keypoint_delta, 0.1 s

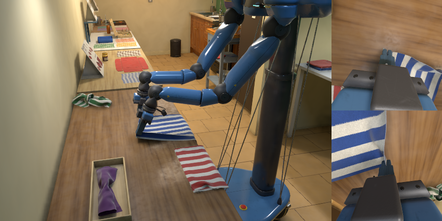R -166 694 1444, -21 98 -5, -96 -21 -20, 2. L -148 683 1220, -41 91 -8, -20 0 98, 3. Base. Camera 1540, -1 42 91, 100 2 0

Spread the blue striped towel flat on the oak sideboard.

R500500500496498499505500501 L500500500501500495499500504 B528500501
